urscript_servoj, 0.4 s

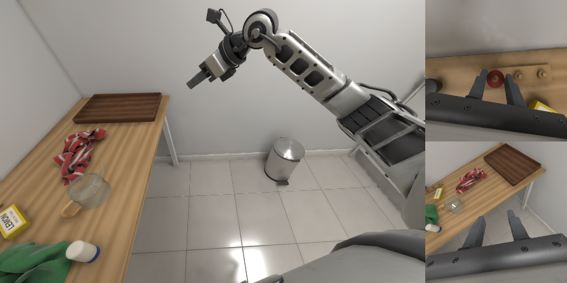R joints 65 40 -47 100 -104 69 -2, 558 -105 365, 49 58 -65, 77 -64 0, 43. L joints 40 69 -64 51 -116 41 54, 418 701 57, 26 43 -86, 85 -52 0, 33. Torso joints 484. Base. Camera 117 -23 577, 66 -20 -73, -29 -96 0
servoj([1.1377, 0.7046, -0.8164, 1.7368, -1.8213, 1.1995, -0.0354]) # right
rq_move(156) # right
servoj([0.6943, 1.2103, -1.1235, 0.8915, -2.0247, 0.7079, 0.9357]) # left
rq_move(178) # left
set_torso([0.484])
set_base([0.000, 0.000, 0.0000])

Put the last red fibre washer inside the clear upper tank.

servoj([0.6932, 1.4603, -1.0873, 1.3195, -2.0279, 0.6943, 0.8807]) # left
rq_move(254) # left
set_base([0.000, 0.000, -0.0001])
